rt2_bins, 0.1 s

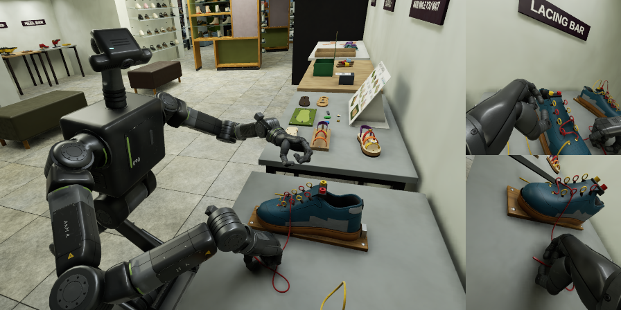R 538 -165 -4, 0 -1 -100, 60 80 -1, 5, tips 18 32 107, 18 62 107, 7 43 74, -10 40 66, -22 39 60. L 592 84 164, 21 -84 -51, -92 1 -40, 5, tips 18 -33 106, 18 -61 108, 6 -43 74, -10 -41 67, -21 -39 60. Base. Camera 668 -660 607, -31 82 -47, 94 32 -6

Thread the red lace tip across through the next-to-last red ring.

0 128 128 128 128 128 128 254 128 128 128 128 128 128 128 128 128 128 128 128 128 128 128 128 128 128 128 128 128 241 128 128 128 128 128 128 128 128 128 128 128 128 128 128 128 128 128 128
